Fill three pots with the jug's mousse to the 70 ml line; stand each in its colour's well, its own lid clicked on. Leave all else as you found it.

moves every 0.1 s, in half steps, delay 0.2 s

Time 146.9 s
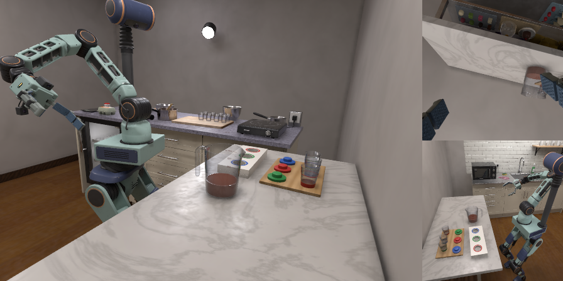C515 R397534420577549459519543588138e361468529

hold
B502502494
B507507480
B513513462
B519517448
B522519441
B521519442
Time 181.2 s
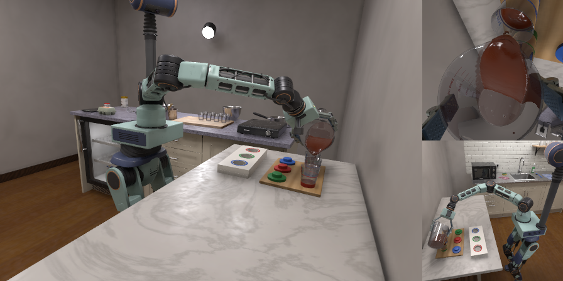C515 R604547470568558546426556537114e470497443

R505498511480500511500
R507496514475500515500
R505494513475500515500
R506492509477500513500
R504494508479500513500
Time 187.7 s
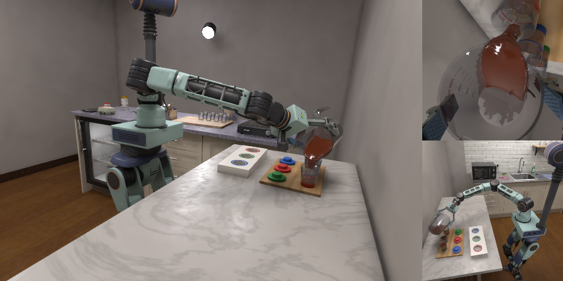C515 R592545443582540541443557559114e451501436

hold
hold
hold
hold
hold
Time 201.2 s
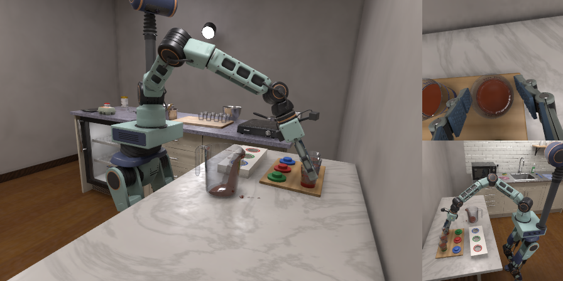C515 R587570437547587485470500405070e473477453

hold
hold
hold
R500474500
R497450508501498498500
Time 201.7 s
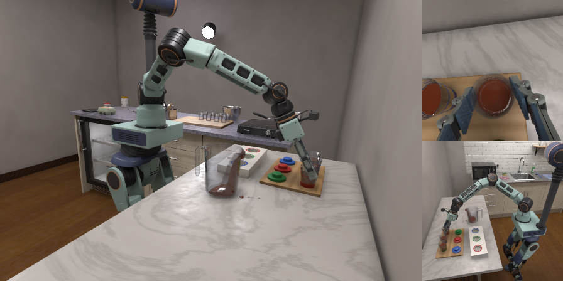C515 R587570437547587485470500405057e472477453

R483444539500490500500
R467456574500482500500
R460472594500478500500
R458484597500476500500
R457490599500476500500
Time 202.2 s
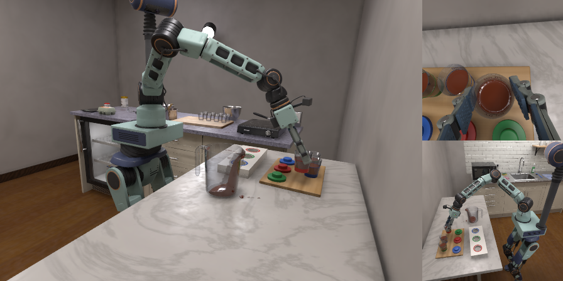C515 R582560448549587489479500402057e467470455

R457492602500474500500
R457494602502474501500
R457496602502476501500
R459498600502476501500
R456500601502476501500
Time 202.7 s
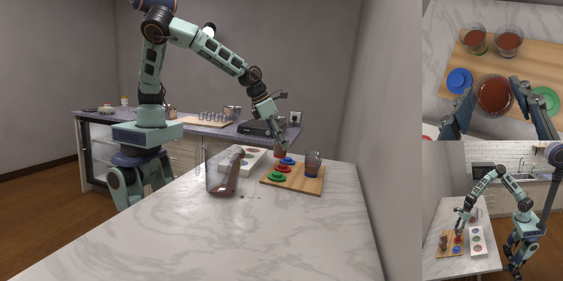C515 R570557475550586500502499400057e458460459

R456500601502476501500
R457502599502476501500
R459504603502476501500
R459508596500476500500
R468514575500480500500
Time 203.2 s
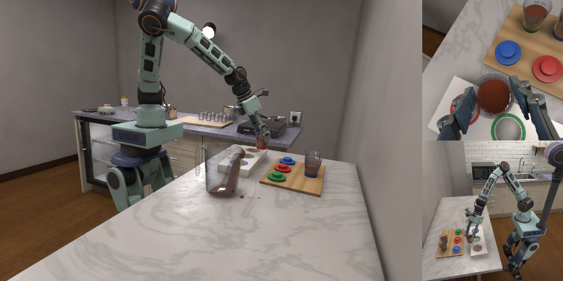C515 R558557502549587512524500403057e454454464

R478520550502486501500
R490514525
R497504508
hold
hold
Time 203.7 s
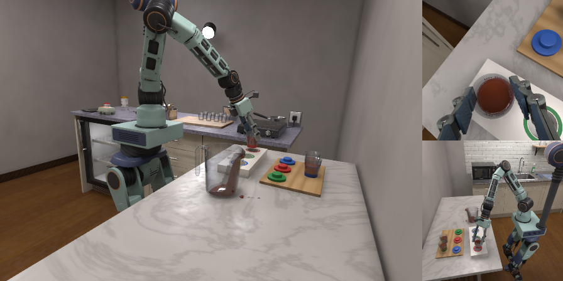C515 R552561517547587518536500407057e456451469

R500500500
hold
R503510502
R512524503
R514536505
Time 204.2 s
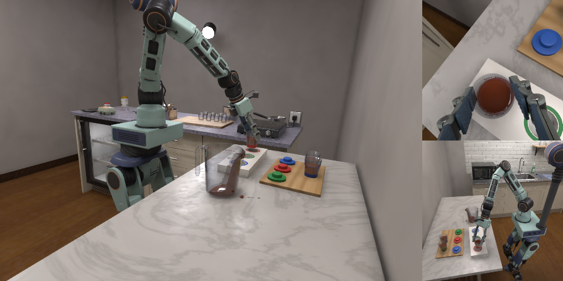C515 R552561517547587518536500407057e456451468

R506540502
R500534500
R497520501
R500508500500500500523
R498504499
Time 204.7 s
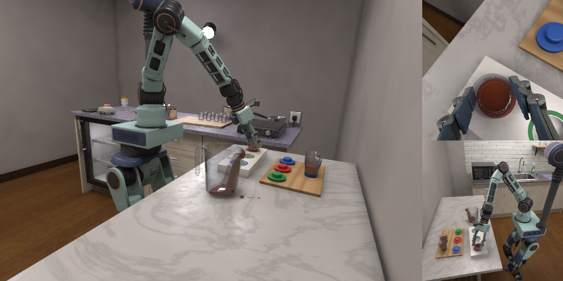C515 R554570518547587518536500407057e464451472

hold
hold
R500500500
hold
hold
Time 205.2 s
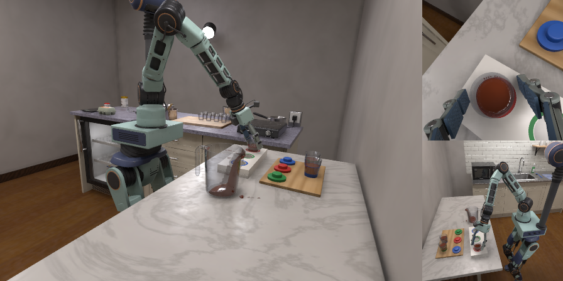C515 R554571518547587518536500407080e465451472

hold
R494472498
R494446491
R503434468
R521436444
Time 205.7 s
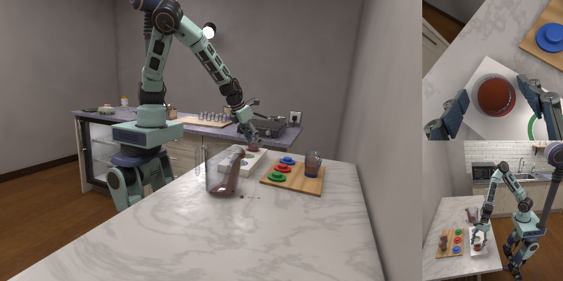C515 R553567517547587518536500407080e463451471

R540456423500498500500
R554476413500498500503
R559490410
R559494410
R560494408
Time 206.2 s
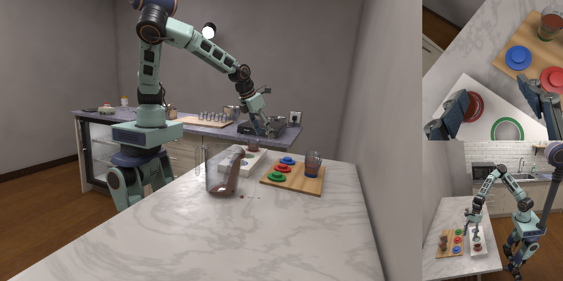C515 R562555500546587519537500407082e454461457

R560496408498500499500
R561498411
R560500408498500499500
R559502410498500499503
R557502413498500499500
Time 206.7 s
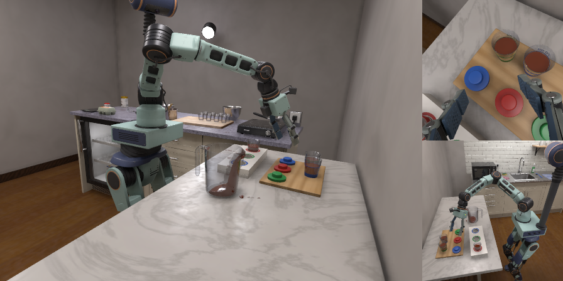C515 R579553475546587520538501408083e460476448

R547500428
R533500448
R519500472
hold
hold
